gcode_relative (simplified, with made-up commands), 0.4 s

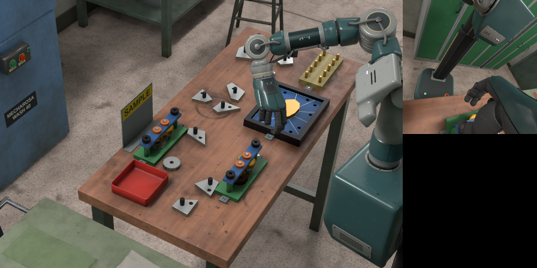R 440 -145 147, -2 1 -100, -88 47 2, 33, tips 15 23 125, 24 71 126, 6 71 125, -10 40 66, -22 39 59. Base. Camera -341 1110 1347, 49 -59 -65, -75 -66 3

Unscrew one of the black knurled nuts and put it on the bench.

G91 G1 X-3.0 Y19.8 Z-16.1 A-0.4 B0.1 C-35.6 S33.1
